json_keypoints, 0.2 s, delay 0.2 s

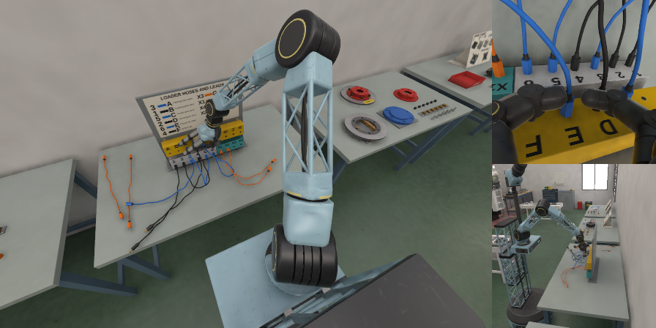R 750 89 167, 17 33 -93, -7 94 32, 14, tips 0 -20 158, 30 119 162, 0 18 159, -30 122 159. Base. Camera 9 172 914, 57 -25 -78, -41 -91 0
{"arm": {"points": [729.8, 49.6, 278.7, 751.8, 72.7, 161.8, 749.2, 105.3, 172.8], "thumb": [0.0, -19.9, 157.8], "index": [30.3, 119.4, 161.7], "middle": [0.0, 17.9, 159.4], "ring": [-30.3, 122.3, 159.0]}, "base": [0.0, 0.0, 0.000]}

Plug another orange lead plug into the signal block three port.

{"arm": {"points": [684.4, 99.8, 308.0, 706.5, 118.0, 190.2, 709.5, 150.2, 200.6], "thumb": [0.0, -20.3, 157.8], "index": [30.3, 125.4, 156.1], "middle": [0.0, 18.2, 160.2], "ring": [-30.3, 124.7, 156.8]}, "base": [0.1, 0.0, 0.000]}
